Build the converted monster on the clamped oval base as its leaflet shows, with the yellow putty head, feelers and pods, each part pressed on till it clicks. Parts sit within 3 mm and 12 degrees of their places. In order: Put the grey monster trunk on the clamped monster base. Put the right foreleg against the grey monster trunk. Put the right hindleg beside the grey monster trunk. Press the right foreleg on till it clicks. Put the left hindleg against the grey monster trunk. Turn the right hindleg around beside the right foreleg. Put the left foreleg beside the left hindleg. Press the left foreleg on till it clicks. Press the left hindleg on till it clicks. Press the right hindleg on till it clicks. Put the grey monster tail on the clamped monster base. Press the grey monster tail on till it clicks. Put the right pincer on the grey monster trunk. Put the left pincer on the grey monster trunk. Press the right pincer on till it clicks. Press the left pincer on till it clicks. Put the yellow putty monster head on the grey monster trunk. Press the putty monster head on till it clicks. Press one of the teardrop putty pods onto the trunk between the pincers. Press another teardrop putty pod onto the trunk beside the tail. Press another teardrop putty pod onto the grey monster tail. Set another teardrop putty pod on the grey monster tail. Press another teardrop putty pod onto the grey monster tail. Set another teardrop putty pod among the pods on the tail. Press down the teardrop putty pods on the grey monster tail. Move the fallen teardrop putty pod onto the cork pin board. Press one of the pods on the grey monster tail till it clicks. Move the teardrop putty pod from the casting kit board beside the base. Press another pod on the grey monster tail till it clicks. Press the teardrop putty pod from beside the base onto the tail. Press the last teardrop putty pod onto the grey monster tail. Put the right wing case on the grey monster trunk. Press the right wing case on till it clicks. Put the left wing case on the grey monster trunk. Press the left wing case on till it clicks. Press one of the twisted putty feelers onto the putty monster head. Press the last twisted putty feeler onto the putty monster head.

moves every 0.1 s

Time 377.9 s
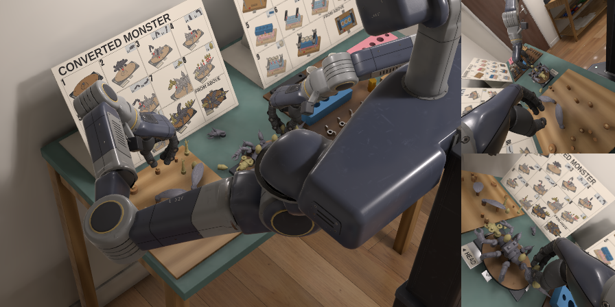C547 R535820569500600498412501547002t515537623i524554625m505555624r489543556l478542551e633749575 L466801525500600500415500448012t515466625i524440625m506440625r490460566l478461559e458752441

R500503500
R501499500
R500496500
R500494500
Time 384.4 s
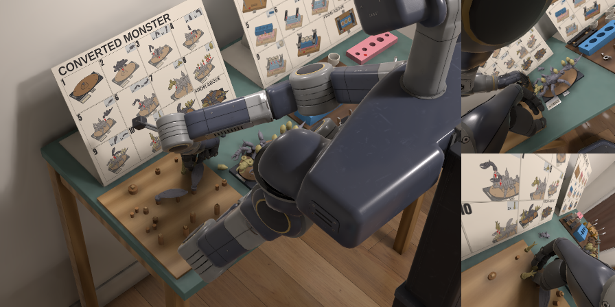C547 R483831550499600498541502591007t515535624i523557625m506557625r490540563l479539557e547761538 L533809522500600500567500426012t515466625i524440625m506440625r490460566l478461559e495790458

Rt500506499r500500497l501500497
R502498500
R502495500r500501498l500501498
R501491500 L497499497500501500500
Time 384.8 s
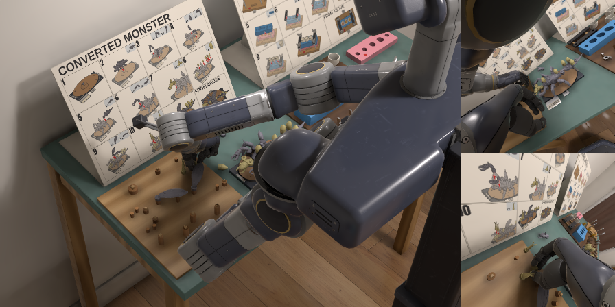C547 R483829550499600498541502591007t515535625i523557625m506557626r490540560l479540554e547760539 L533809522500600500567500426012t515466625i524440625m506440625r490460566l478461559e495790458

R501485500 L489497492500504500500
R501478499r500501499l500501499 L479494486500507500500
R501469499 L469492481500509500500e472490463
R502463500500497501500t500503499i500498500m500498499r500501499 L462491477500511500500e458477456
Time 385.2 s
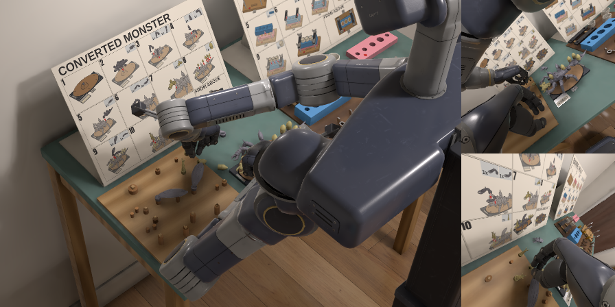C547 R483818550499600499541502591000t515540623i523554624m506554624r490541559l478541553e548758542 L522806515501600500558500419012t515466625i524440625m506440625r490460566l478461559e487788447

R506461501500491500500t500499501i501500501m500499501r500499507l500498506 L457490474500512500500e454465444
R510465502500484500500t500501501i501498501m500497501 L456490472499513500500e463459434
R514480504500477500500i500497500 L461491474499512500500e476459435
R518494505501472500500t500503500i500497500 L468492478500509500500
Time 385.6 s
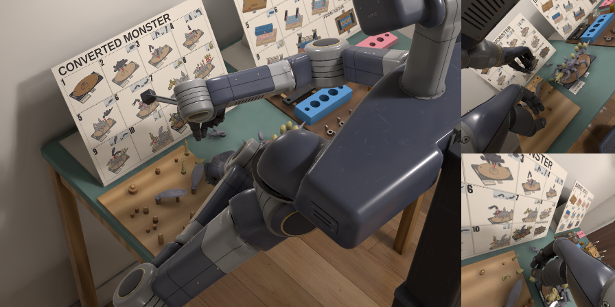C547 R487807551499600499514502599000t515541624i524552625m506551626r490540566l478539559e555756554 L504802504501600500542500409012t515466625i524440625m506440625r490460566l478461559e472771420

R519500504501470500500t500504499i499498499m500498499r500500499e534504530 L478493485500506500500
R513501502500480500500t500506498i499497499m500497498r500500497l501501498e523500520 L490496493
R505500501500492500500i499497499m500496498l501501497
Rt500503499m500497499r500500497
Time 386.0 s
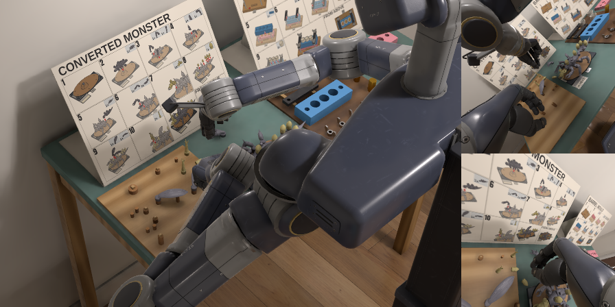C547 R491807552499600499489501599000t515542624i523551625m506550625r490540563l479540557e564757562 L499801501501600500539499408012t515466625i524440625m506440625r490460566l478461559e471764409

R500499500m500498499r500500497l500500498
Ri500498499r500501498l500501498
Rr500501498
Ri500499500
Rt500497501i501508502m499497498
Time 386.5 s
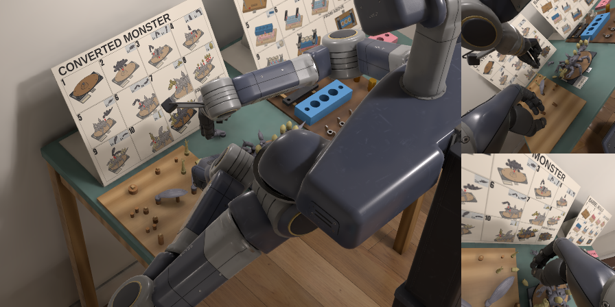C547 R491807552499600499489501599000t515542624i524551625m507550625r490541561l479541555e564757562 L499801501501600500539499408012t515466625i524440625m506440625r490460566l478461559e471764409

Rt499479503i500524504m498488483r500500501
Rt499466503i496542502m499487465r500500502l500500501
Rt500461500i492543497m500495458l500500502
Rt501465496i494529495m501505469r500500502
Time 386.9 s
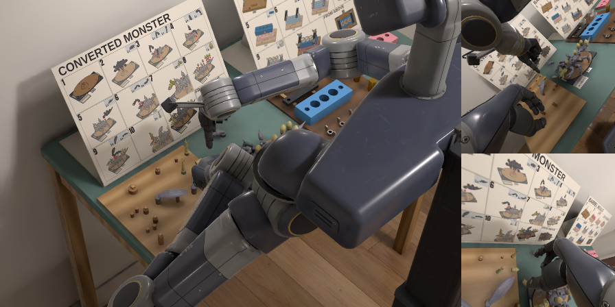C547 R491807552499600499489501599038t514511627i521590628m505537590r490541562l478541556e564757562 L499801501501600500539499408012t515466625i524440625m506440625r490460566l478461559e471764409

Rt501477496i495515496m501506485r500500502l500500502
Ri497506498r500500502
Rm500501498r500500502l500500502
hold
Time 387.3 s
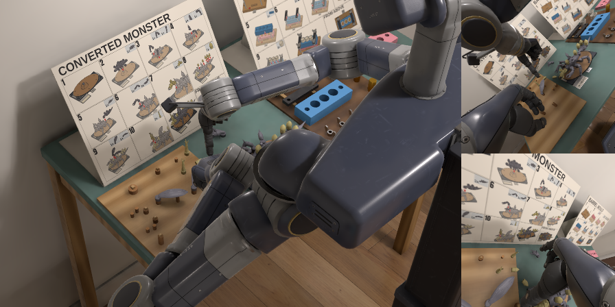C547 R491807552499600499489501599070t515489623i516605624m506543575r490541564l478541558e564757562 L499801501501600500539499408012t515466625i524440625m506440625r490460566l478461559e471764409

Rm500500499r500499501l500499501
Rr500499501
Rt500511501i500489501l501499501
Rt500517501i500483501
Ri500485501
R501499500500499501500t500513500i500487500
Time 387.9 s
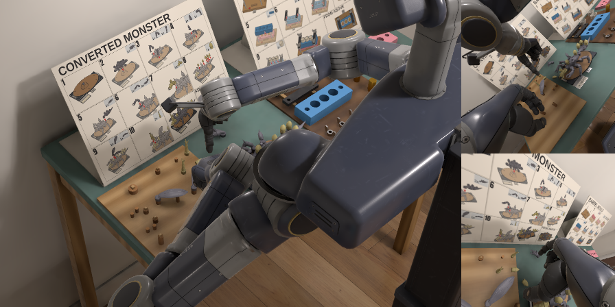C547 R491807552499600499489501599049t516503624i515590625m506543574r490540566l479539560e564757562 L499801501501600500539499408012t515466625i524440625m506440625r490460566l478461559e471764409

Rt500515500i500487500
R502499500499499501500t500515500i500488500
R502499500499499501500t500512500i500488500
R502499501499498501500t500509500i500488500
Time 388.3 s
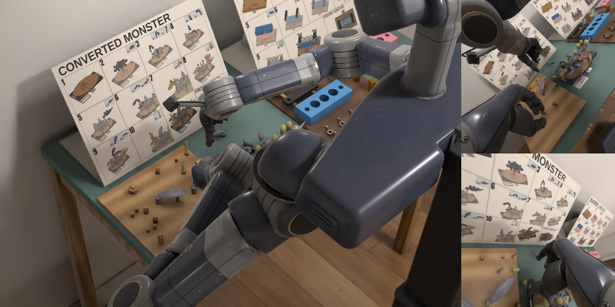C547 R491807552498600498488502599027t515517624i515576625m506543574r490540566l479539560e565757563 L499801501501600500539499408012t515466625i524440625m506440625r490460566l478461559e471764409

R502499501499498502500t500508500i500490500
R502499501499498502500t500507500i500495500
R501499501499497503500t500503500i500497500
R501498501498497503500
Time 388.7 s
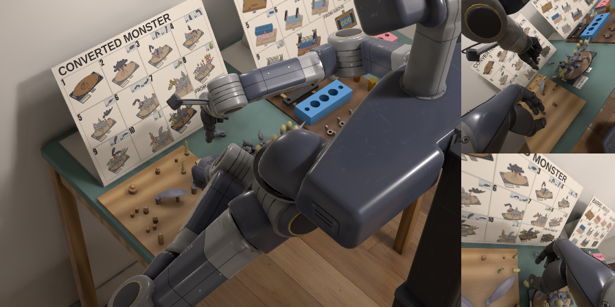C547 R491807553495600496484503599013t515527624i515566625m506543574r490540566l479539560e568758564 L499801501501600500539499408012t515466625i524440625m506440625r490460566l478461559e471764409

R502498502497496504500t501512497i502486496m500500499r500501498l500500499
R502499502497494506500t500503499i500496499m500501500r499500500l500499500
R503500503497492508500t499499501i499503501m500500501
R503500504496491509500m500500501r500500501l500500501
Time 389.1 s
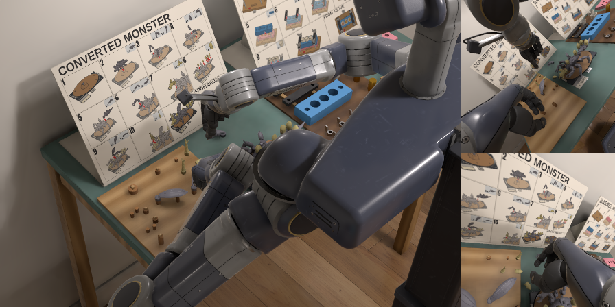C547 R491806553487599491475505597006t516531623i516561624m506544574r490540566l479539560e575760567 L499801501501600500539499408012t515466625i524440625m506440625r490460566l478461559e471764409

R503500505496490510500
R502500505496489511500e533507509
R502502505496488513500e536508507
R503507506496488514500
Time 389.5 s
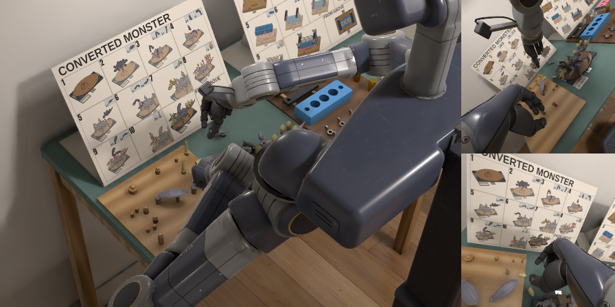C547 R491807555473595482458506591011t515528625i515565626m506544574r490540566l479539560e589763571 L499801501501600500539499408012t515466625i524440625m506440625r490460566l478461559e471764409

R503513506496489514500
R502520505497490513500
R502526503498492511500
R501531501499496506500e514515489
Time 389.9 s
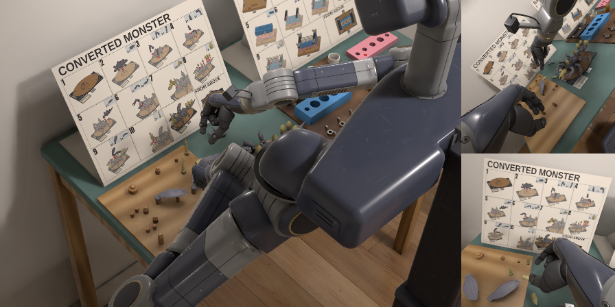C547 R491815557460587472444501583011t515528625i515565626m506544574r490540566l479539560e603771568 L499801501501600500539499408012t515466625i524440625m506440625r490460566l478461559e471764409

R499531498e502512491
R497525497e496509492
R497516497
R499506498
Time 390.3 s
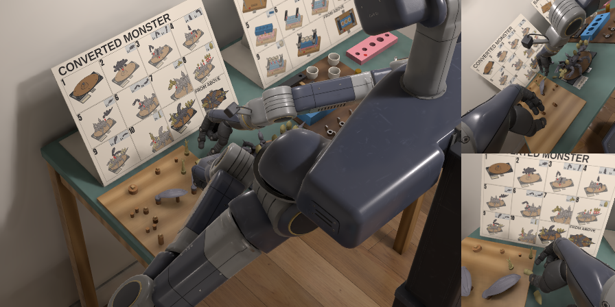C547 R490826556459587472444500583011t515528625i515565626m506544574r490540566l479539560e603775565 L499801501501600500539499408012t515466625i524440625m506440625r490460566l478461559e471764409

R500501499
hold
hold
R499504498
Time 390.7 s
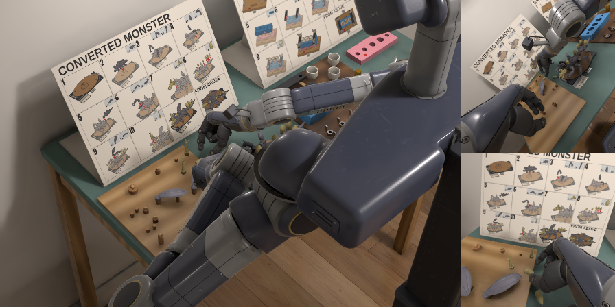C547 R489827556459587472444500583011t515528625i515565626m506544574r490540566l479539560e603775564 L499801501501600500539499408012t515466625i524440625m506440625r490460566l478461559e471764409

R496509495500499500500
R495510495
R496509496
R497508497
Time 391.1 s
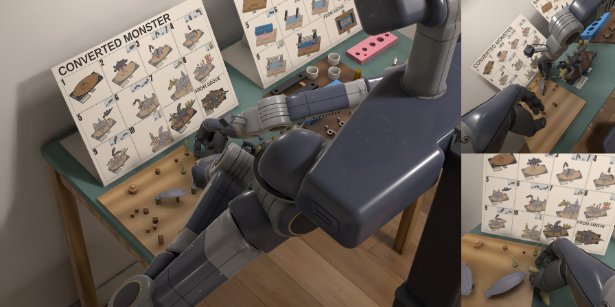C547 R487831554459587471443500582011t515528625i515565626m506544574r490540566l479539560e601777563 L499801501501600500539499408012t515466625i524440625m506440625r490460566l478461559e471764409

R498505498
R500502499
R501502499
Rt500501499
hold
Rt500507500i500495500
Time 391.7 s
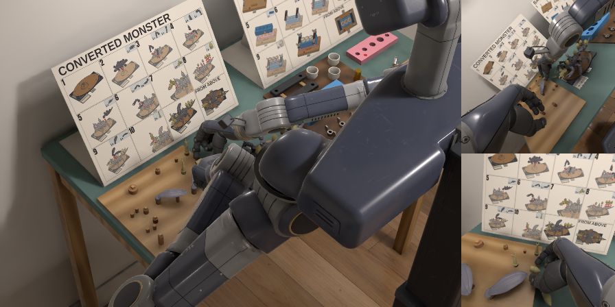C547 R487832554459586471443500582011t515528624i515565626m506544574r490540566l479539560e600778562 L499801501501600500539499408012t515466625i524440625m506440625r490460566l478461559e471764409

R500501499t500505500i501494500
R501500499t500506500i501493500
Rt500507499i501493499
Ri501494500
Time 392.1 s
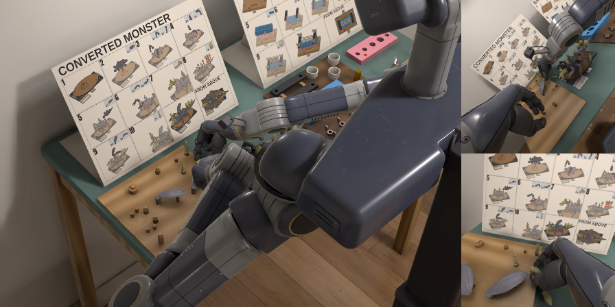C547 R487832554459587471443500582003t515532625i516557626m506543574r490540566l479539560e600778562 L499801501501600500539499408012t515466625i524440625m506440625r490460566l478461559e471764409

Rt500503499i500497499l500500499
Rt500503499m500500498r500500498l500500498
Ri500497498m500500497
Rr500500498l500500498
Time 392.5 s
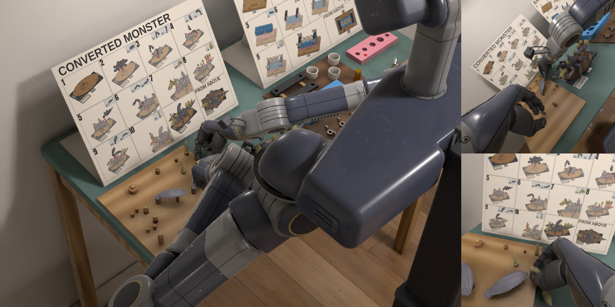C547 R487832554459587471443500582003t516533625i516557626m506544572r490540564l478539558e600778562 L499801501501600500539499408012t515466625i524440625m506440625r490460566l478461559e471764409

Rm500500498
hold
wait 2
R500497499
R500493499
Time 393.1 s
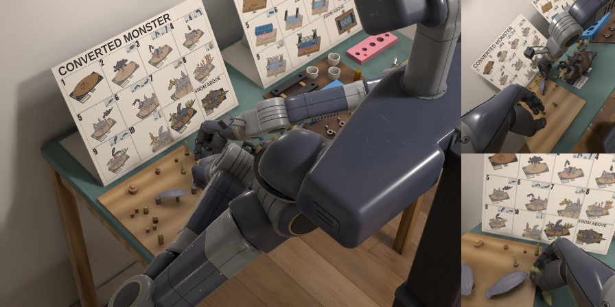C547 R487832554459587471443500582003t516532625i516557625m506544571r490540564l478539557e600778562 L499801501501600500539499408012t515466625i524440625m506440625r490460566l478461559e471764409

R501489500e499495505
R501485501e499493507
R501475500e499490509
R502465499501500500500e499487511
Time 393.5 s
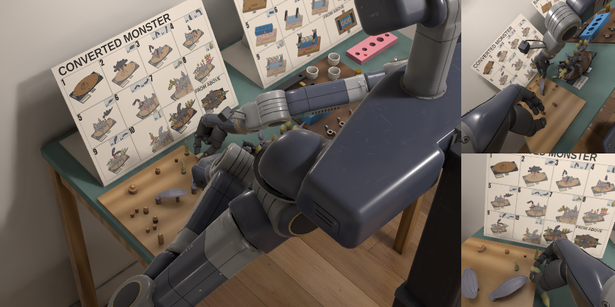C547 R487826554459587471443500582003t515532625i516557625m506544571r490540564l478539557e600775565 L499801501501600500539499408012t515466625i524440625m506440625r490460566l478461559e471764409

R507457500506497500500e503483514
R514456500512494500500e508482515
R523472501520490500500e517485512
R530490502527486499500e525489508
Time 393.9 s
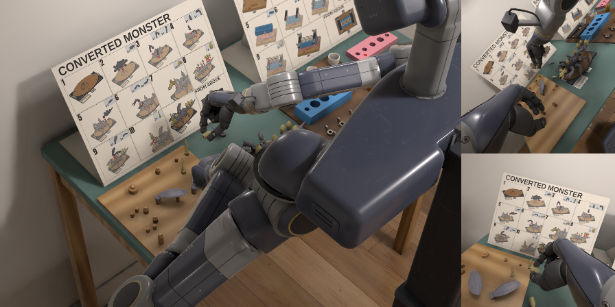C547 R492809555461591484436486576003t515532625i516557625m506544571r490540564l478539557e604768570 L499801501501600500539499408012t515466625i524440625m506440625r490460566l478461559e471764409

R533498502530484498500e527489507
R533500502530484496500e526486507
R532501502529484494500e523482508
R532501502529484492500e519479509
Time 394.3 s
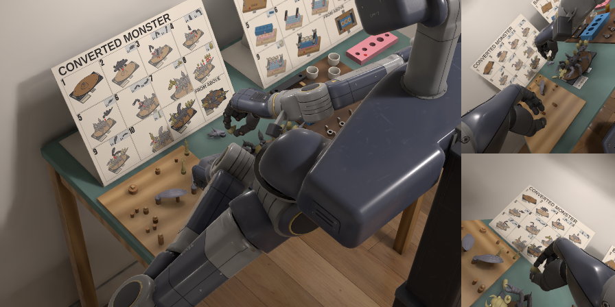C547 R507808558465592517420462546003t515532625i516557625m506544571r490540564l478539557e616762573 L499801501501600500539499408012t515466625i524440625m506440625r490460566l478461559e471764409

R533501502529484491500e515475510
R533501502529485489500
R532501502528486487500
R532502502528487486500
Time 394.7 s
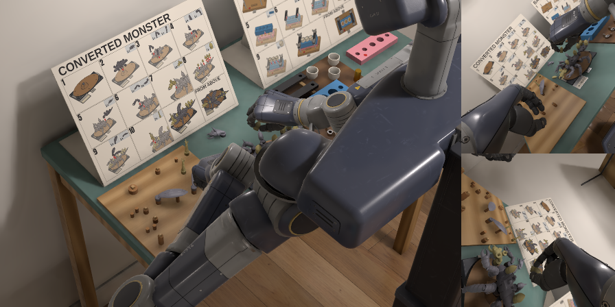C547 R519808560471584545408462513003t515532625i516557625m506544571r490540564l478539557e621752577 L499801501501600500539499408012t515466625i524440625m506440625r490460566l478461559e471764409

R533502503527487485500e496472509
R532502503526489484500
R529502503524491484500
R525503502521493485500
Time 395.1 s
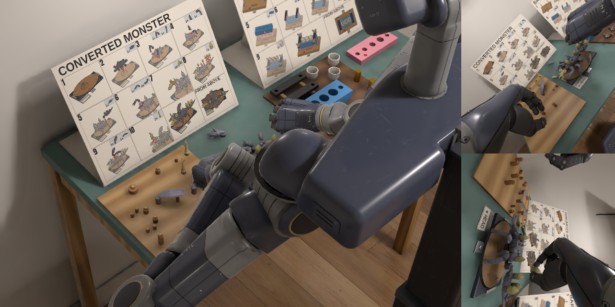C547 R535809563478564574403488481003t515532625i516557625m506544571r490540564l478539557e619742581 L499801501501600500539499408012t515466625i524440625m506440625r490460566l478461559e471764409

R516510501514496490500
R507518500506498495500
R503519500e505516495
R501515499e511518493
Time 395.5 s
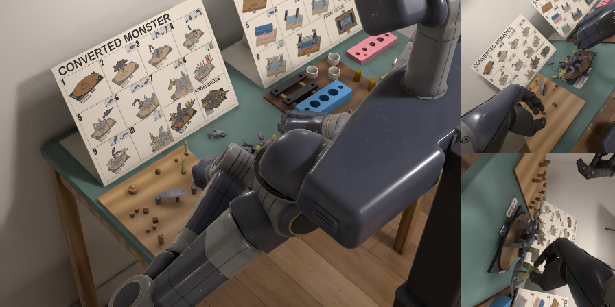C547 R539815563480555581403500476003t515532625i516557625m506544571r490540564l478539557e618745580 L499801501501600500539499408012t515466625i524440625m506440625r490460566l478461559e471764409

R501508499e508512495
R501502499500500500500e502504498
Re501500500
hold
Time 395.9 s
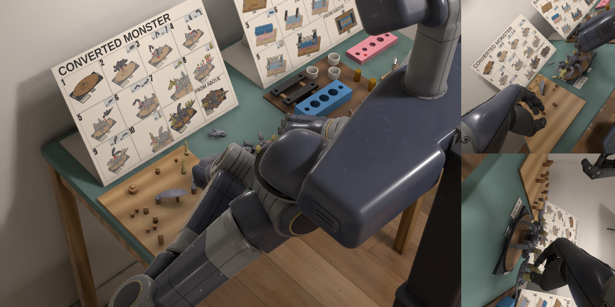C547 R539817563480555581403500476003t515532625i516557625m506544571r490540564l478539557e620748579 L499801501501600500539499408012t515466625i524440625m506440625r490460566l478461559e471764409

hold
R499500499
R499501499499500499500
hold
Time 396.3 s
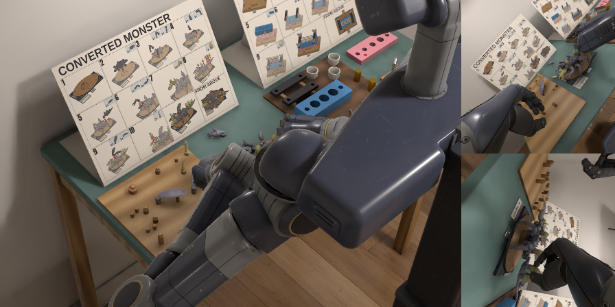C547 R539817563481556580403501476003t515532625i516557625m506544571r490540564l478539557e620748579 L499801501501600500539499408012t515466625i524440625m506440625r490460566l478461559e471764410

R500500499
R500501499
R501502499
R501503499
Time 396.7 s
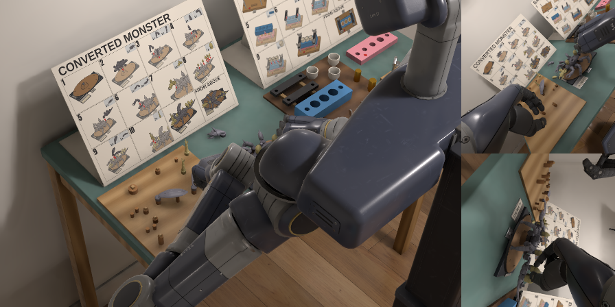C547 R539818563481556580403501476003t515532625i516557625m506544571r490540564l478539557e619748579 L499801501501600500539499408012t515466625i524440625m506440625r490460566l478461559e471764409

R501504499
R501504499
R501503500
R500502500
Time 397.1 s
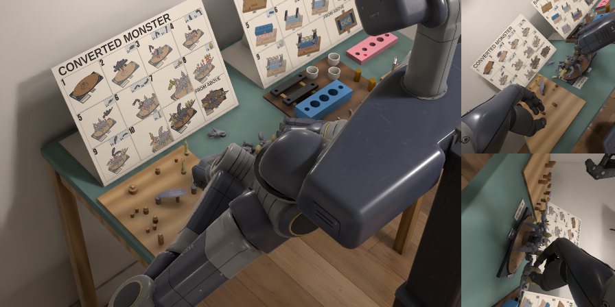C547 R539819563481556580403501476002t514533624i516557625m506544571r490540564l478539557e619749579 L499801501501600500539499408012t515466625i524440625m506440625r490460566l478461559e471764409

hold
hold
Ri500499500r500500499
Rt500501500
Rt500499500i500501500r500500501
